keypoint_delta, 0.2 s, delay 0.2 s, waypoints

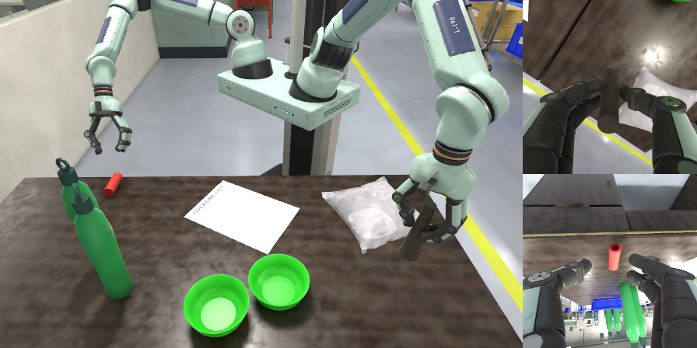R -538 612 976, 10 80 -59, 99 -12 -1, 58, tips 0 -41 177, 15 39 178, -15 39 178. L 340 514 496, 0 100 0, -71 0 71, 23, tips 0 26 176, 15 -19 177, -15 -21 178. Camera 715, -1 60 80, 100 1 0

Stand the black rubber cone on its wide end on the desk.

R500500500505500499496501499t500500501i500500500m500500500 L494501503510499489489499511t500493498i500506498m500506498
